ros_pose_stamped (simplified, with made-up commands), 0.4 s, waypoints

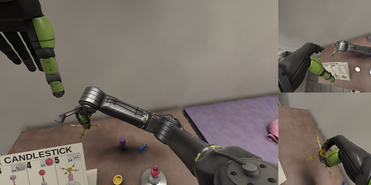R 561 -97 165, 1 0 -100, 99 17 1, 23, tips 16 28 124, 24 66 125, 6 66 125, -10 42 56, -22 42 51. L 358 -50 513, 0 0 -100, -100 0 0, 96, tips 15 12 123, 21 -106 124, 4 -106 125, -13 -107 122, -28 -104 102. Base. Camera 95 -53 624, 66 -48 -58, -59 -81 0
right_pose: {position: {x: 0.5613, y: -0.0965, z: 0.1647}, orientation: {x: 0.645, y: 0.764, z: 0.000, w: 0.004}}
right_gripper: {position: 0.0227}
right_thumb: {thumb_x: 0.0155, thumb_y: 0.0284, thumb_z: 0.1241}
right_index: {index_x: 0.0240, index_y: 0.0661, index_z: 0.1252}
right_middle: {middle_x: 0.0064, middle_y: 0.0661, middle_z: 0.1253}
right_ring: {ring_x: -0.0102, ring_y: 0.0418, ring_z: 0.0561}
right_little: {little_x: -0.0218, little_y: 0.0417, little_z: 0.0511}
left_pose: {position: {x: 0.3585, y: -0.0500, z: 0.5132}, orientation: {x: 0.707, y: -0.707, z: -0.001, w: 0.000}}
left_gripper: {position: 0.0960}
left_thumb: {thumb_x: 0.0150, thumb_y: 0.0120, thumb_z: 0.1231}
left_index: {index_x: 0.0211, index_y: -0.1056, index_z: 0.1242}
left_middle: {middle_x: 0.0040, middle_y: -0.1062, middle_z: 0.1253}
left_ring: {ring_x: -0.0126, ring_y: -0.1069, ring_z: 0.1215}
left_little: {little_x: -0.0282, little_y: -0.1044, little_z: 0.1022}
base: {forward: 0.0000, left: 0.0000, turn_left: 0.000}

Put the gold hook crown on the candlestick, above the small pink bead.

right_pose: {position: {x: 0.5637, y: -0.0943, z: 0.1646}, orientation: {x: 0.640, y: 0.768, z: 0.002, w: 0.003}}
right_gripper: {position: 0.0084}
right_thumb: {thumb_x: 0.0166, thumb_y: 0.0459, thumb_z: 0.1189}
right_index: {index_x: 0.0227, index_y: 0.0578, index_z: 0.1229}
right_middle: {middle_x: 0.0054, middle_y: 0.0580, middle_z: 0.1220}
right_ring: {ring_x: -0.0099, ring_y: 0.0417, ring_z: 0.0566}
right_little: {little_x: -0.0213, little_y: 0.0413, little_z: 0.0518}
left_pose: {position: {x: 0.3612, y: -0.0469, z: 0.5126}, orientation: {x: 0.707, y: -0.707, z: 0.000, w: 0.000}}
base: {forward: -0.0150, left: -0.0095, turn_left: 0.012}
